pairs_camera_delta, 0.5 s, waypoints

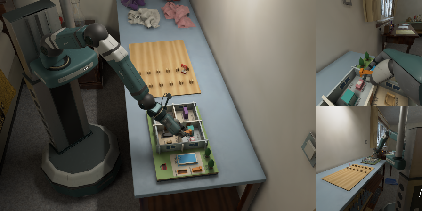R 131 123 1405, 69 35 63, 27 69 -67, 4, tips 15 33 124, 16 60 125, 7 45 63. Base. Camera 1214, 0 -69 -72

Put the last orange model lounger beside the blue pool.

position x=-23 y=+121 z=-75 rotation rx=-0.3 ry=+6.2 rz=+6.9 grip=-4 thumb thumb_x=+0 thumb_y=+7 thumb_z=-2 index index_x=+1 index_y=-6 index_z=-2 middle middle_x=+0 middle_y=+0 middle_z=+0 | base forward=+0 left=+0 turn_left=+0.0
